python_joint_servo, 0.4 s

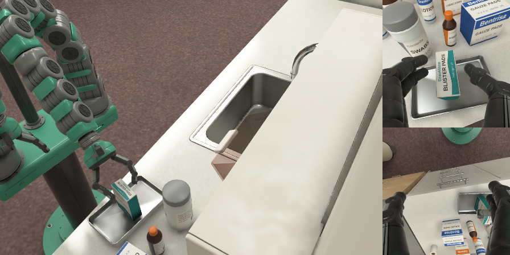R joints -3 -2 2 23 -4 31 -87, 414 -214 1161, 0 0 -100, 0 100 0, 126, tips 0 -75 146, 12 74 147, -12 74 147. L joints -33 3 -18 33 0 -1 126, 599 -49 1033, 80 -9 -59, -22 -96 -15, 57, tips 0 38 145, 12 -36 146, -12 -37 146. Camera 1163 -344 1865, -48 51 -71, 76 65 -5
right.servo_j([-0.048, -0.028, 0.035, 0.400, -0.069, 0.541, -1.520])
right.gripper.move(0.126)
right.move_thumb(0.000, -0.075, 0.146)
right.move_index(0.012, 0.074, 0.147)
right.move_middle(-0.012, 0.074, 0.147)
left.servo_j([-0.577, 0.044, -0.314, 0.573, 0.000, -0.022, 2.193])
left.gripper.move(0.057)
left.move_thumb(0.000, 0.038, 0.145)
left.move_index(0.012, -0.036, 0.146)
left.move_middle(-0.012, -0.037, 0.146)

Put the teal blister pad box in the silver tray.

left.servo_j([-0.599, 0.005, -0.285, 0.562, -0.020, 0.028, 2.140])
left.gripper.move(0.059)
left.move_thumb(0.000, 0.039, 0.145)
left.move_index(0.012, -0.037, 0.146)
left.move_middle(-0.012, -0.038, 0.146)
